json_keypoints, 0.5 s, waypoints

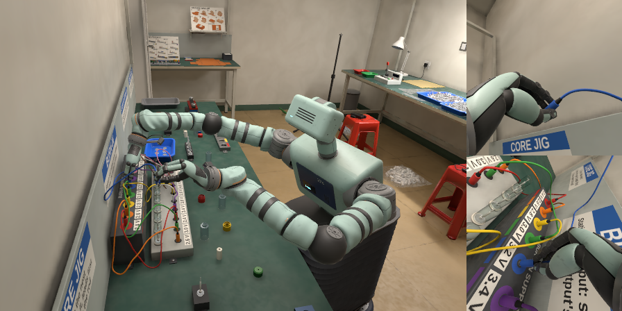R 755 -333 160, 27 -16 -95, 51 86 0, 0, tips 11 33 104, 20 44 106, 5 40 103. L 753 19 340, 92 -29 -27, -36 -30 -88, 7, tips 13 -29 104, 20 -48 105, 5 -49 105. Base. Camera 956 679 747, -47 -76 -45, -86 51 5
{"right": {"points": [722.3, -313.7, 273.6, 749.7, -341.4, 159.6, 759.9, -324.2, 159.7], "thumb": [11.4, 33.2, 103.9], "index": [20.2, 44.2, 105.8], "middle": [4.7, 39.9, 103.3]}, "left": {"points": [642.9, 53.7, 372.7, 748.2, 15.1, 327.9, 757.8, 23.2, 351.7], "thumb": [12.6, -29.2, 104.4], "index": [19.8, -48.5, 105.0], "middle": [5.0, -48.9, 105.0]}, "base": [0.0, 0.0, 0.000]}

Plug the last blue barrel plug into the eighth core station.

{"right": {"points": [724.2, -319.6, 259.2, 751.2, -347.5, 145.2, 761.4, -330.3, 145.2], "thumb": [13.5, 41.4, 101.4], "index": [18.2, 36.9, 103.0], "middle": [4.4, 39.2, 103.1]}, "left": {"points": [642.8, 54.1, 373.0, 749.3, 16.5, 331.2, 756.5, 22.5, 348.9], "thumb": [15.1, -45.3, 98.4], "index": [18.0, -38.8, 101.2], "middle": [4.6, -41.5, 101.5]}}
